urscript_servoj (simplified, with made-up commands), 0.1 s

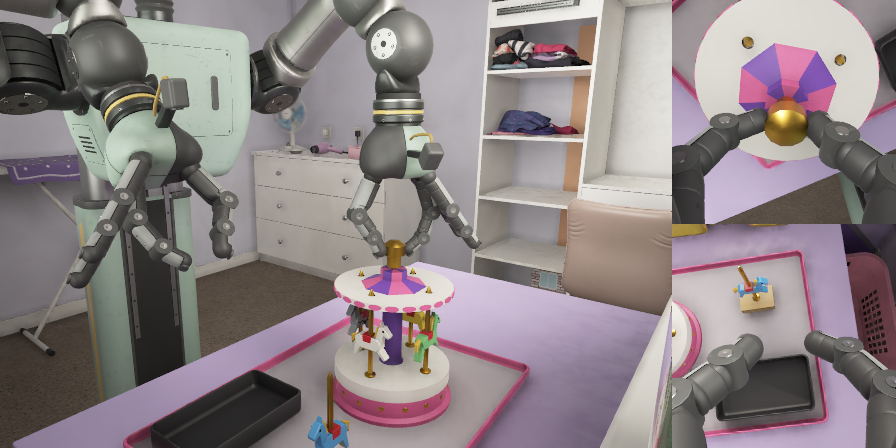R joints 116 53 -105 135 -74 -24 -103, 542 -208 245, 64 4 -77, 6 -100 -1, 26, tips 0 -23 145, 23 101 131, 0 21 147, -23 101 131. L joints 125 4 -131 84 -55 37 -131, 585 37 209, 1 0 -100, -52 -85 -1, 21, tips 0 22 144, 23 -94 137, 0 -17 145, -23 -98 133. Torso joints 654. Camera 951 -428 373, -69 68 -23, 70 71 0
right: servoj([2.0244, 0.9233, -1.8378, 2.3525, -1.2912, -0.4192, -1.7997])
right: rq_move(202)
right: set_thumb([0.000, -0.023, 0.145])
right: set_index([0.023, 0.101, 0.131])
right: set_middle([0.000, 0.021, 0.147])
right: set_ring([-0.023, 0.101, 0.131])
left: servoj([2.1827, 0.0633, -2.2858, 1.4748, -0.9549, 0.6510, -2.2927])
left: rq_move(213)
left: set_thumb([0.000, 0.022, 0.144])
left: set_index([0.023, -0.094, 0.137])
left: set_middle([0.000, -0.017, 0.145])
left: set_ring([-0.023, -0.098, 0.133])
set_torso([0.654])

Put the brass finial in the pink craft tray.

right: rq_move(203)
right: set_index([0.023, 0.103, 0.128])
right: set_ring([-0.023, 0.103, 0.128])
left: servoj([2.1416, 0.0891, -2.2168, 1.4607, -1.0421, 0.6054, -1.9716])
left: rq_move(242)
left: set_thumb([0.000, -0.003, 0.133])
left: set_index([0.023, -0.090, 0.139])
left: set_middle([0.000, 0.018, 0.125])
left: set_ring([-0.023, -0.092, 0.138])
